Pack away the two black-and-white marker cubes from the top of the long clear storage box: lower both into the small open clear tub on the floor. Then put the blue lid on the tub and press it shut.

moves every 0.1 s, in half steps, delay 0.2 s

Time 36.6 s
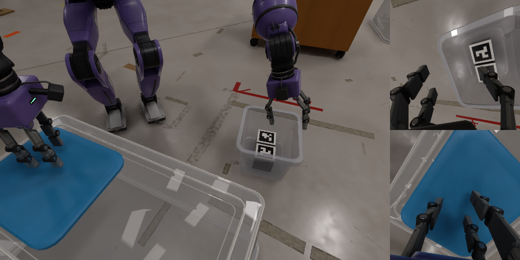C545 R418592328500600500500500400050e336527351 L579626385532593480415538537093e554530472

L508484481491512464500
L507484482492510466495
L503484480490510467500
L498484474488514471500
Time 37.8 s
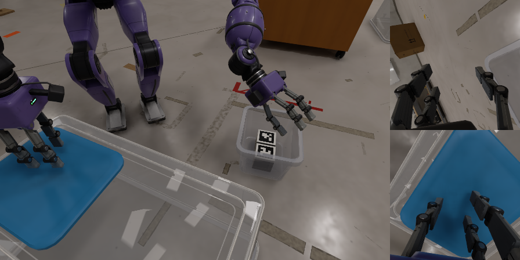C545 R418593328500600500500500400050e337527351 L573614367558553438464585539082e542543480

R500516500 L434488459477530490500
R500512500 L438492467480528490500
R500508500 L461496482488518494500
L486500495496506498497
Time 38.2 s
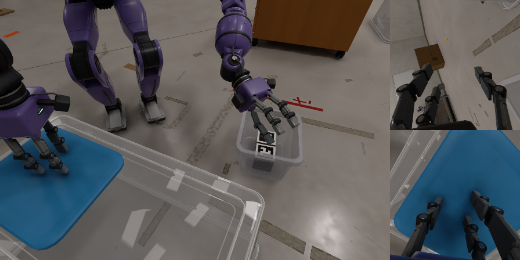C545 R418599328500600500500500400050e337529352 L556612356543535417480593529079e533551482

hold
hold
hold
hold
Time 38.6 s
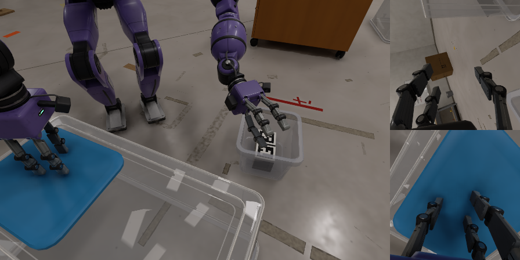C545 R418599328500600500500500400050e337530352 L551611354538530412485595526079e529554483

hold
R505504506 L473494490490512497500
R510504517 L441492481484524492497e477516502
R518504534 L426494485483530490500e510496493
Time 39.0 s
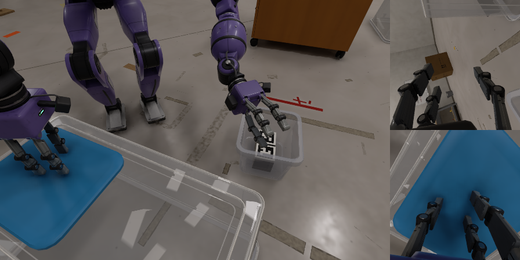C545 R418599328500600500500500400050e337530352 L550611354537529412485596525076e529554483

R523504548 L424490489482532493496
R527504557 L416490501488534497500
R529504558 L407490509493538500500
R529504563 L401490521494538502500
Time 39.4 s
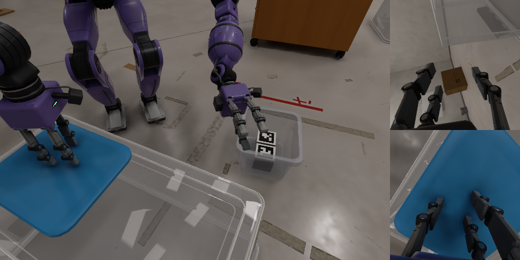C545 R422599336500600499500499400049e339532352 L534609351517515403495599515069e529554482

R528504561 L401490531494538502494
R524504549 L400492537494540502500
R518502537 L402490539494540502497
R510490520 L401490541496538501500
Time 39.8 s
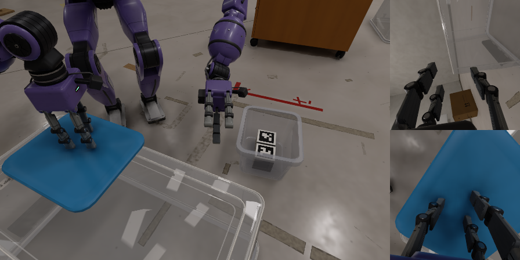C545 R428599349500600499500499400049e344538354 L513607357490511401498599511063e539547480

R503476508 L400490543496538501497
R500454500 L400490543494540502500
R498438497 L401490541493540500497
R490422487 L401490541493538500500
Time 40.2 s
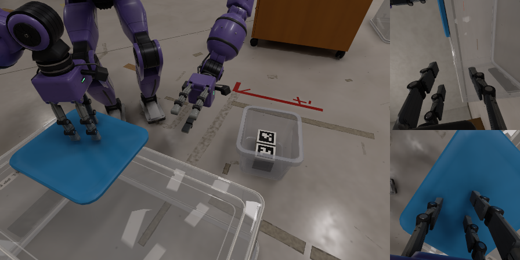C545 R430596352500600500500500400050e346539353 L491605366462507408500600508057e545541475

R483414478e489444466 L401492541494538502500e508502467
R480414473e484430465 L402494539496538501500e504504459
R477422472e479418466 L408498534496536501496e509504438
R480440477e482432476 L429508518496532501500e507506422
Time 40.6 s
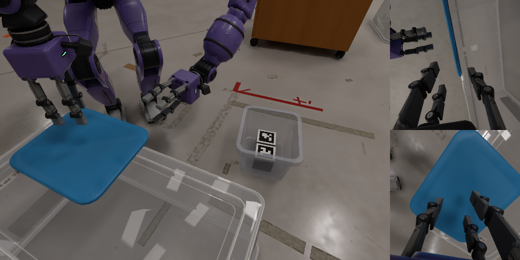C545 R428578349500600499500499400050e344531348 L470603376438503422500600503054e548541468

R487460482e489460488 L454518502496526501500e501508424
R494480492 L479514496e500504450
R498494497 L493504498500506500500e503500480
L500500500
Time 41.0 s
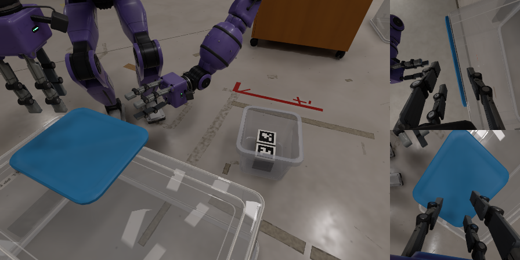C545 R424567344500600500500500400050e341518343 L456605379423500436500600500050e548542455

hold
hold
hold
L488500481500498500495
L474500465500498500490
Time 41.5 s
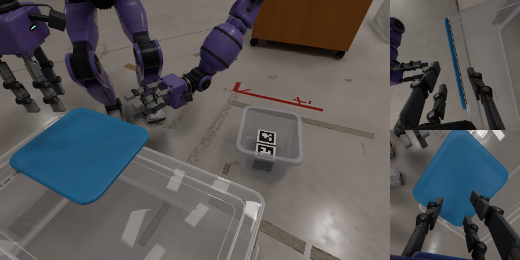C545 R424566344500600500500500400050e340517343 L456605379422500437500600500050e548542452

L466500461
L465500466500500500487
L463498468e477522490
L462498469502500499496e475524494
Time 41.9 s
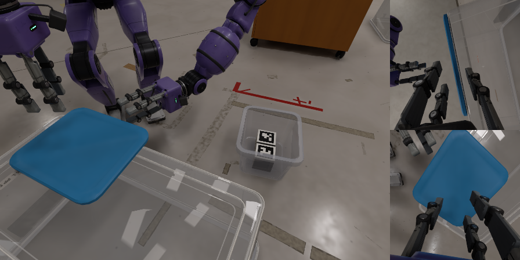C545 R424567344500600500500500400050e340518343 L451606374423500436500600500040e546546449

L464500472e476524495
R500500500 L471502474e480522493
L484500485
hold
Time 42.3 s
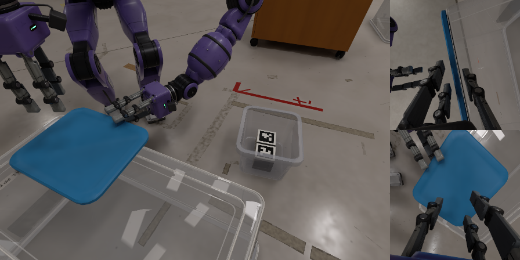C545 R424567344500600500500500400050e340517343 L443605367423500437500600500032e541551447

hold
L501502502500500500468
hold
L500500500
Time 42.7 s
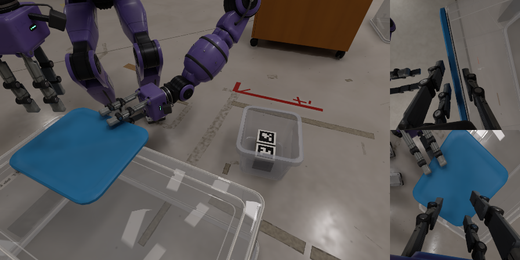C545 R424566344500600500500500400050e340517343 L441605365423500437500600500032e539552446

hold
hold
hold
hold
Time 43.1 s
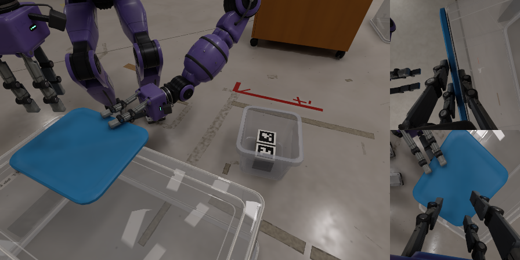C545 R424566344500600500500500400050e340517343 L441605365423500437500600500009e539552446

hold
L500498500
L500488500
L500476500
L500472500
L500474500
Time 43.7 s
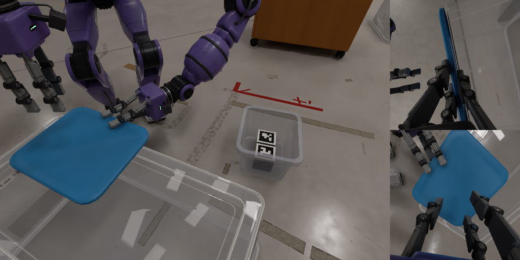C545 R424566344500600500500500400050e340517343 L441605365423501437500600501009e540552446

L500484500497500502500
hold
hold
hold
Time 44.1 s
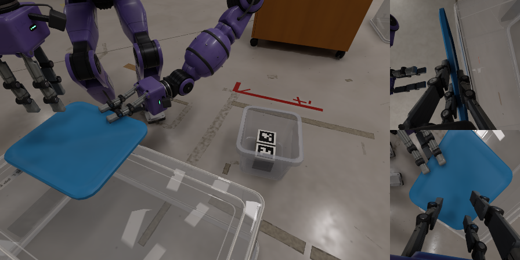C545 R424566344500600500500500400050e340517343 L441600365423500436500600500009e542550448

L521492494500488500500
L543488488500474500500e499500548
L558490487498466501500
R500500500 L562490486498464501500
